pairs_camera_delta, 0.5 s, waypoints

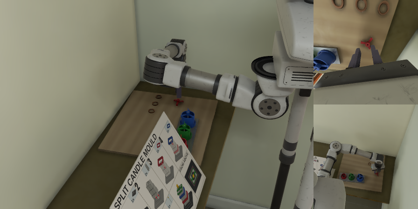R 97 -52 1687, 4 83 56, -8 -55 83, 30. Base. Camera 988, -4 -82 -57

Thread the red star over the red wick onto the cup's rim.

position x=-2 y=+4 z=+11 rotation rx=+0.2 ry=-4.3 rz=-2.5 | base forward=+0 left=+0 turn_left=+0.0
